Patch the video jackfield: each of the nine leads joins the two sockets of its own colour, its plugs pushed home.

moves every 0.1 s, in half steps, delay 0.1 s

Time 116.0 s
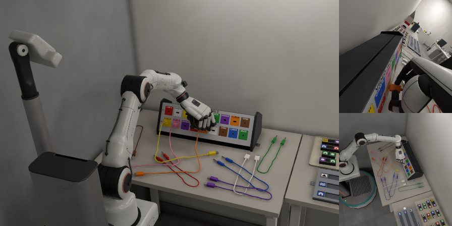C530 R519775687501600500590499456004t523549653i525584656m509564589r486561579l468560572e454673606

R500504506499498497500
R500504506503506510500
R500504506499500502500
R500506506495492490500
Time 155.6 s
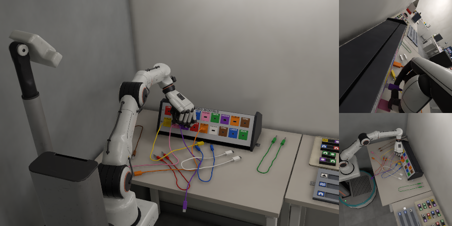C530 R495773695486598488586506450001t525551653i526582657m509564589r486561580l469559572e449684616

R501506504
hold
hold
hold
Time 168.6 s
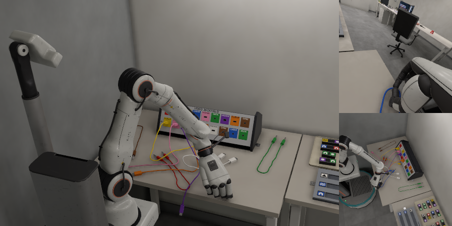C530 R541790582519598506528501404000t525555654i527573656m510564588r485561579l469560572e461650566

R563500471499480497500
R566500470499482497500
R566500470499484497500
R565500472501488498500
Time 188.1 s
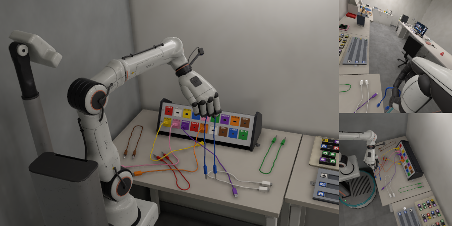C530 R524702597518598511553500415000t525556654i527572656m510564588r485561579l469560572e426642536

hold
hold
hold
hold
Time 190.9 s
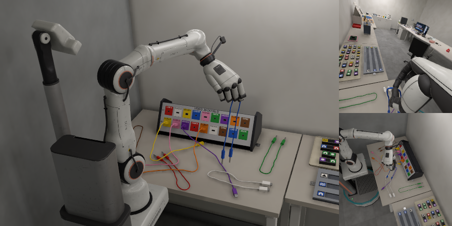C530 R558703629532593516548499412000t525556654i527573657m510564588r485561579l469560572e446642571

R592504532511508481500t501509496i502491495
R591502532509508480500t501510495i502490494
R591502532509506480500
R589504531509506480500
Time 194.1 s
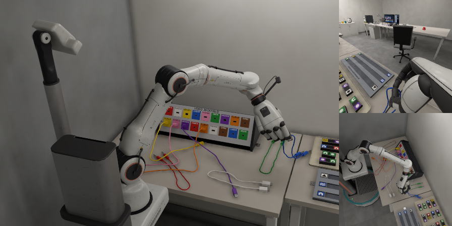C530 R607751620554584500498501400000t525556654i527572656m510564588r485561579l469560572e489664599

R476574443500514513500t501510495i502490494
R478574448500514513500
R482570454500512511500t500509496i500491495
R483572458502512511500t500510495i500490494
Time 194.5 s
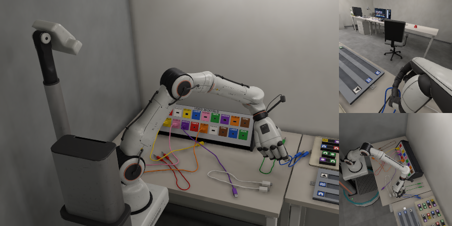C530 R603768607545589495487501401000t526556654i528572657m510564588r485561579l469560572e493666597

R484568462502510511500t500507497i501493496
R485568465500510511500t501508496i502492495
R487562470501508509500t501507497i502493496
R491554478502506507500t500504498i500495497
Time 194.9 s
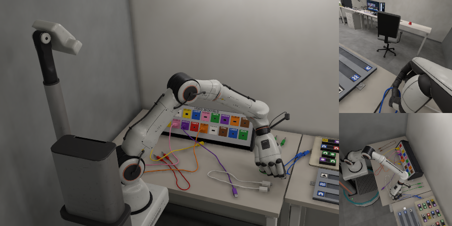C530 R599784599537592492479500402000t525556654i528573657m510564588r485561579l469560572e499671597

R493540485t500506498i500494497
R495528490500502500500t500505498i500495497
R496516494i501494497
R497508497i501495497
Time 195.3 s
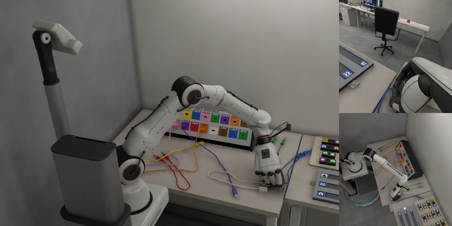C530 R598793596535593492477500403000t525556655i527573657m510564588r485561579l469560572e503675597

hold
Rt500506497i501494496
Rt500507497i501493496
Rt501508496i502492495
Rt501510496i502491495
R498494499t501511495i502490494
R497484501501498503500
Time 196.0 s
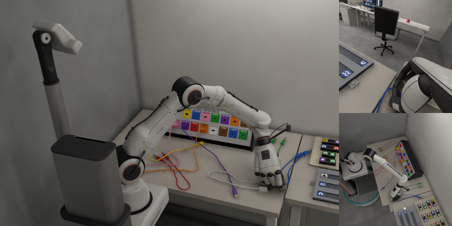C530 R598793596535593492477500403000t525556654i527573656m510564588r485561579l469560572e503675597

R496462505501496504500t501509496i502491495
R497442508501494504500t500505498i501494497
R497424514502490507500
R495412520503486510500t500504498i500495497
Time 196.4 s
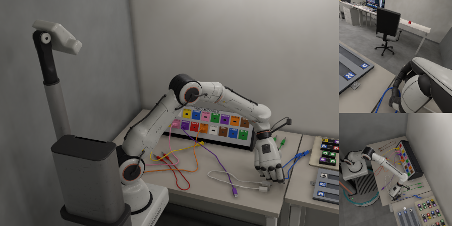C530 R598782598532595495482500402000t525556655i527573657m510564588r485561579l469560572e499670595

R497406527500486511500t500506497i501494496
R501406532501486509500t500507497i501493496
R506410538500486506500t501508496i502492495
R508410543500486506500t501509496i502491495
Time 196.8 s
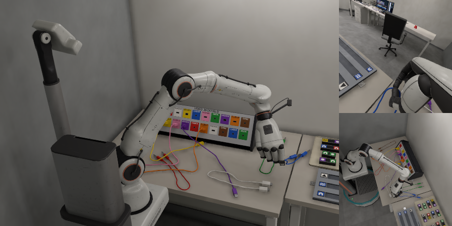C530 R598762605526597499493500400000t525556654i527573657m510564588r485561579l469560572e493665594

R507412547500486506500t501510495i502490494
R509414548501486504500
R509422548501486504500
R511426548499486502500
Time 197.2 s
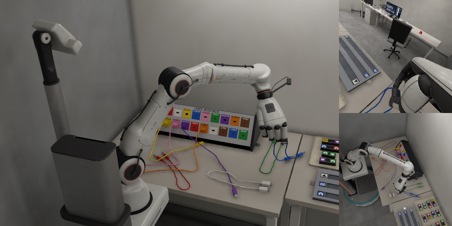C530 R599743616521598501504500400000t525556654i527573656m510564588r485561579l469560572e492664596

R512432551500488500500
R514438551500488500500
R514442550500488500500
R515448548500490500500
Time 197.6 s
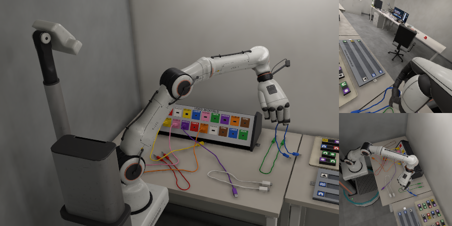C530 R602729627520598503513500401000t525556654i527573656m510564588r485561579l469560572e494668601

R516454546501490498500
R516460539501492498500
R515468531503494499500
R512478525503496499500
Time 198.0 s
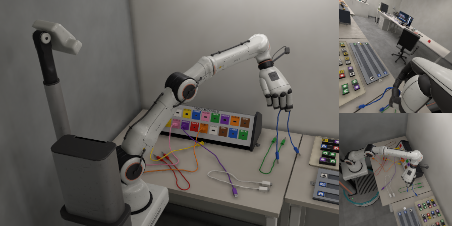C530 R605721636520598504518500402000t525556654i527573656m510564588r485561579l469560572e497674605

R507486515
R505490510500498500500
hold
hold
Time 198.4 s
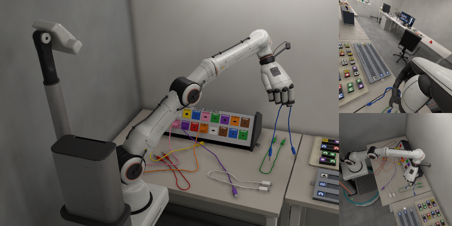C530 R607718639520598505520501402000t525556654i527573656m510564588r485561579l469560572e501681609

hold
hold
hold
hold
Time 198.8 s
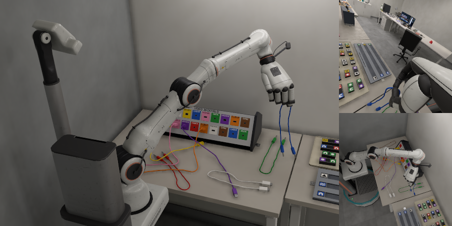C530 R607719639520598505520501402000t525556654i527573656m510564588r485561579l469560572e501681609

R497496497
R495494496
hold
R496498499
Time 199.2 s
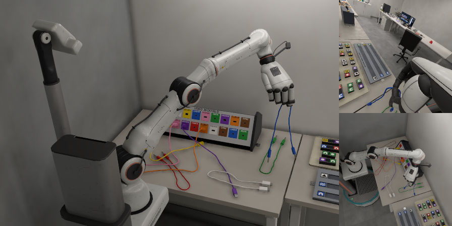C530 R607718639520598505520501402000t525556654i527573656m510564588r485561579l469560572e501681608

hold
hold
hold
hold
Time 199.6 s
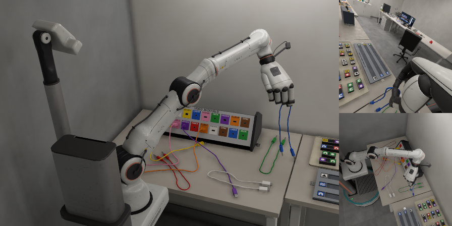C530 R607718639520598505520501402000t525556654i527573656m510564588r485561579l469560572e501681608

hold
hold
hold
hold
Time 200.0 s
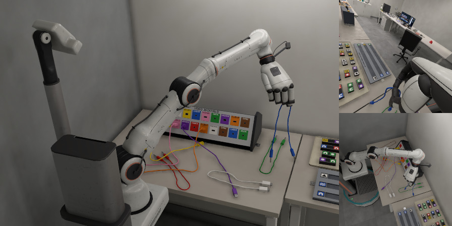C530 R607718639520598505520501402000t525556654i527573656m510564588r485561579l469560572e501681608

hold
hold
hold
hold
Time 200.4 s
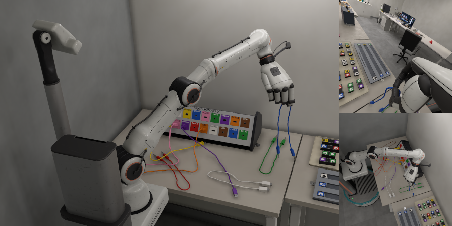C530 R607718639520598505520501402000t525556654i527573656m510564588r485561579l469560572e501681608

hold
hold
hold
hold
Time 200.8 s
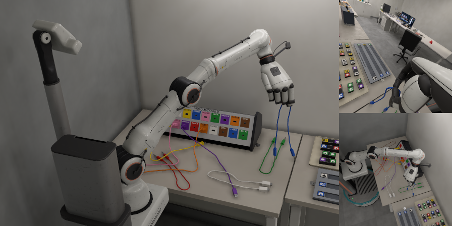C530 R607718639520598505520501402000t525556654i527573656m510564588r485561579l469560572e501681608

hold
hold
hold
hold
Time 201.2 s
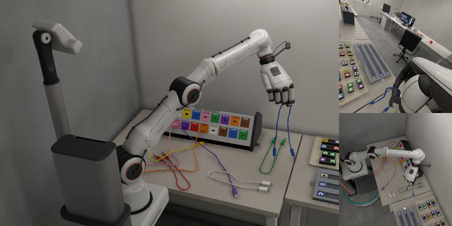C530 R607718639520598505520501402000t525556654i527573656m510564588r485561579l469560572e501681608

hold
hold
hold
hold
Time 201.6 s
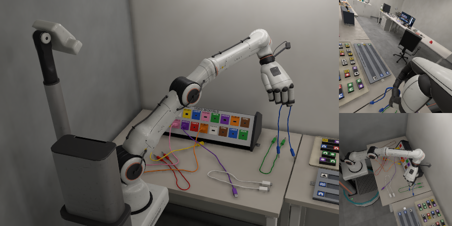C530 R607718639520598505520501402000t525556654i527573656m510564588r485561579l469560572e501681608

hold
hold
hold
hold
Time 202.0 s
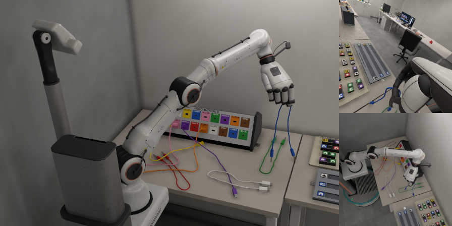C530 R607718639520598505520501402000t525556654i527573656m510564588r485561579l469560572e501681608

hold
hold
hold
hold
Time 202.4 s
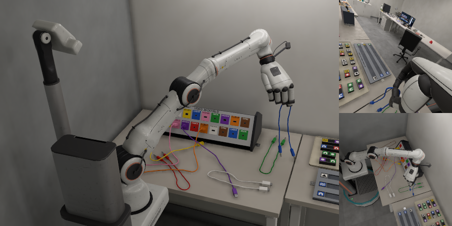C530 R607718639520598505520501402000t525556654i527573656m510564588r485561579l469560572e501681608

hold
hold
hold
hold
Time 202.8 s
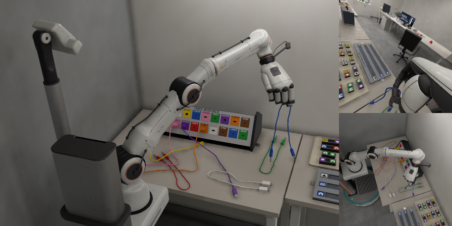C530 R607718639520598505520501402000t525556654i527573656m510564588r485561579l469560572e501681608

hold
hold
hold
hold
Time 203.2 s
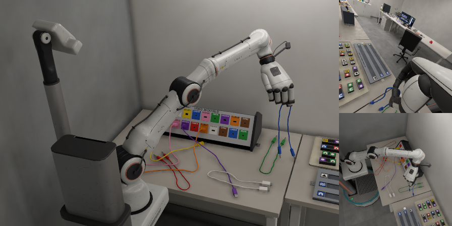C530 R607718639520598505520501402000t525556654i527573656m510564588r485561579l469560572e501681608

hold
hold
hold
hold
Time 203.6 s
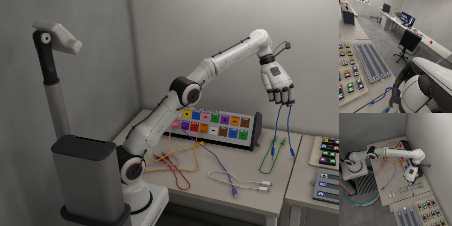C530 R607718639520598505520501402000t525556654i527573656m510564588r485561579l469560572e501681608

hold
R496494501
R495490502500498500500
R494490504500494500500
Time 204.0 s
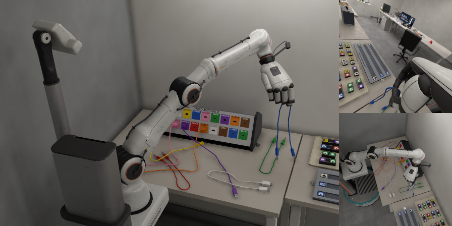C530 R607718639520598505521501402000t525556654i527573656m510564588r485561579l469560572e501681609

R492492504501492498500
R492498504501492498500
R492508499500494500500
R492522487500500500500t500507497i501493496
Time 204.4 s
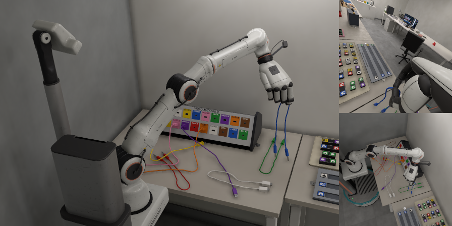C530 R606717640520598506526501403000t525556654i527573656m510564588r485561579l469560572e498677607

R491530471500506500500t500504498i501495497
R487530453500512500500t500505498
R481532438500516500500
R476534428500518500500i501494497
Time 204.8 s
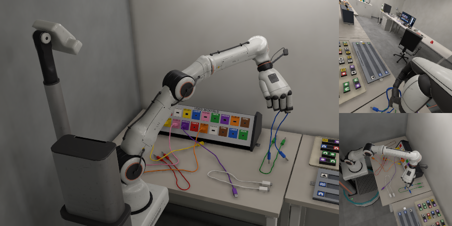C530 R603726631520598504518501402000t525556654i527573657m510564588r485561579l469560572e494669601

R475536421500518500500t500507497i501493496
R475540419500518500500t501508496i502492495
R473548419500520500500t501509496i502491495
R472552422499520502500t501510495i502490494
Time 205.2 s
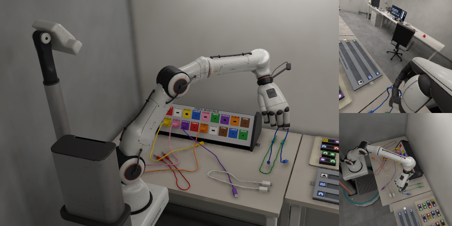C530 R599734616521598503506501400000t525556654i527573657m510564588r485561579l469560572e490663595

R472556422497520501500
R473560425497518501500
R476562430497516501500
R475568432499516502500
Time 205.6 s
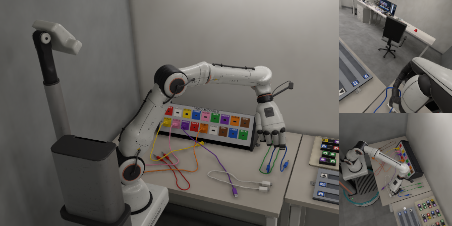C530 R594749597521598499491501400000t525556654i527573656m510564588r485561579l469560572e488659588

R476572434500516500500
R479572440500516500500
R479572444497514501500
R480574448497512501500
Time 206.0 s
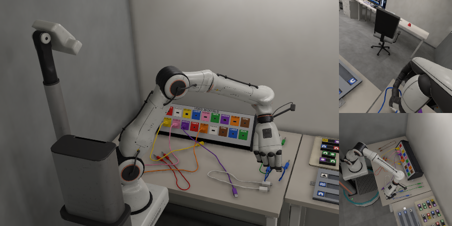C530 R590763585521598497480501402000t525556654i527573656m510564588r485561579l469560572e490659586

R481574453500512500500
R485570459500510500500
R485566463500510500500
R487560472500508500500
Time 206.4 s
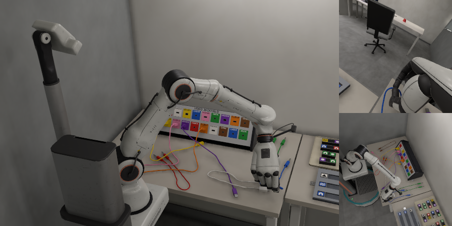C530 R587780575520598495472501404000t525556654i527573656m510564588r485561579l469560572e495662584

R490554475500506500500
R491542482
R495530490t501508496i502491495
R497516497t501510495i502490494
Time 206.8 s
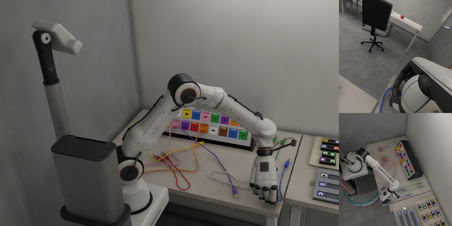C530 R585791570520598494469501405000t525556654i527573656m510564588r485561579l469560572e499666583

R496508499t500506497i501493496
R498502499t500504498i501495497
hold
hold
R500492500500502500500t500506498i501494497
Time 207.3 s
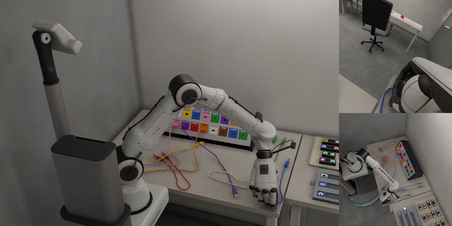C530 R585793570520598494469501405000t525556654i527573656m510564588r485561579l469560572e501667583

R502482501
R508470503500504500500t500505498i501495497
R516462503500508500500
R528464504500512500500
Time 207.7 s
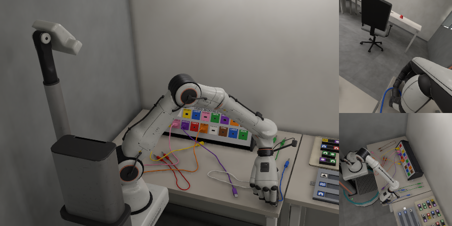C530 R586790570520598494467501406000t525556654i527573657m510564588r485561579l469560572e500666583

R541472504500516500500i501494497
R552484503498520499500t500507497i501493496
R557496501498524499500t501508496i502492495
R555508500500522500500t501509496i502491495
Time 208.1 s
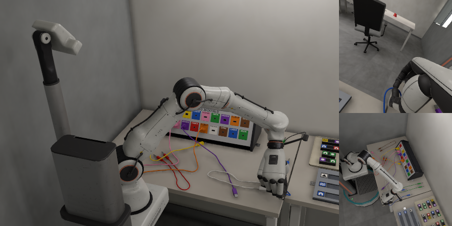C530 R596784571518598490454500411000t525556654i527573657m510564588r485561579l469560572e509676584

R544516501501518498500t501510495i502490494
R530522500501514498500
R519526500501510498500
R513528500501506498500
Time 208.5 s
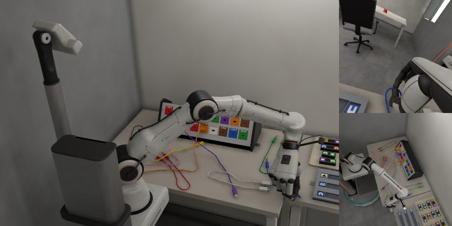C530 R604787571516598488443500418000t525556654i527573656m510564588r485561579l469560572e516686585

R506524500501504498500
R503516499501504498500
R503510499t501508496i502491495
Rt500505498i501494497
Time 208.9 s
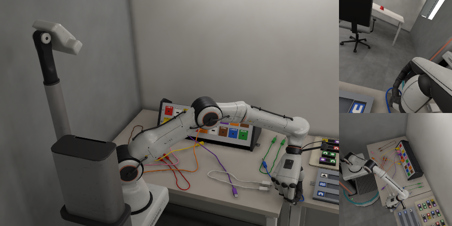C530 R606792571516598488439500421000t525556654i527573656m510564588r485561579l469560572e519692585

Rt500504498i501495497
hold
hold
Rt500503499i500497498m499500502r500500501l501499501
Rt499494500i498508500m499499507r500497504l501498505
